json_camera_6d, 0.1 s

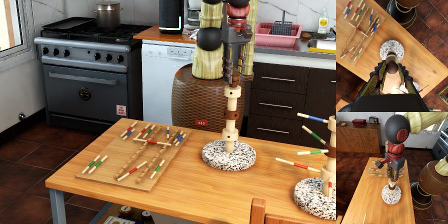R 232 -128 1534, 0 93 38, 93 -13 33, 36. Base. Camera 795, 0 -92 -38
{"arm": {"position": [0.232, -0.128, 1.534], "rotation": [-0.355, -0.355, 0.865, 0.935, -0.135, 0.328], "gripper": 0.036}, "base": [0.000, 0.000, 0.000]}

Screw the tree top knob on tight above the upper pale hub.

{"arm": {"position": [0.232, -0.127, 1.534], "rotation": [-0.356, -0.356, 0.864, 0.935, -0.133, 0.330], "gripper": 0.046}, "base": [0.000, 0.000, 0.000]}
